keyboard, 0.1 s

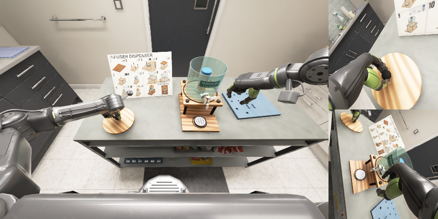R 294 325 314, 12 99 13, -71 0 71, 22, tips 15 22 124, 15 72 126, 7 44 74, -10 40 66, -22 39 60. L -292 552 382, 0 100 -1, 85 -1 -53, 25, tips 15 -22 124, 24 -63 126, 6 -62 125, -10 -40 65, -21 -39 59. Base. Head 0 52. Camera 603, 0 78 62, 100 0 0

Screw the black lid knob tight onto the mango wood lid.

L> e3 x16 ring 0 0 -1
